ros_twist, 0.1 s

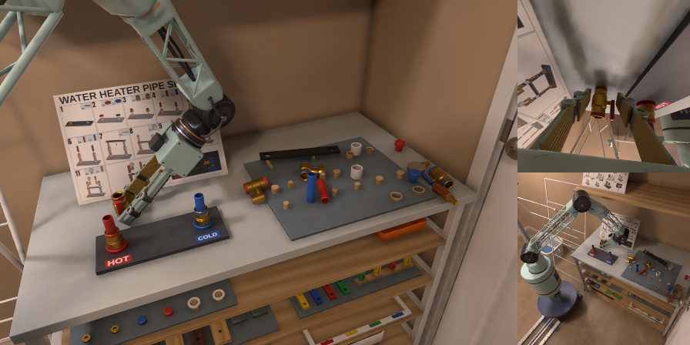R 680 132 35, -52 53 -67, -71 -70 0, 65. Base. Camera 137 -496 623, 75 35 -55, 40 -92 -4

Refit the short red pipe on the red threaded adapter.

twist: {linear: {x: 0.048, y: -0.061, z: 0.064}, angular: {x: 0.00, y: 0.00, z: 0.00}}
gripper: {position: 0.065}
cmd_vel: {linear: {x: 0.000, y: 0.000}, angular: {z: 0.00}}
